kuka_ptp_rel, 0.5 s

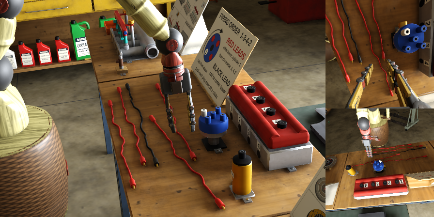R joints 8 20 21 103 -7 31 98, 579 -97 135, 7 -7 -99, 98 -18 8, 44. Torso joints 261. Camera 213 -1482 951, 19 86 -47, 97 -25 -6

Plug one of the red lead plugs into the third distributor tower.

PTP_REL {A1 -5.08, A2 8.59, A3 0.65, A4 -7.77, A5 -11.71, A6 4.99, A7 7.98}
GRIP(26.7)
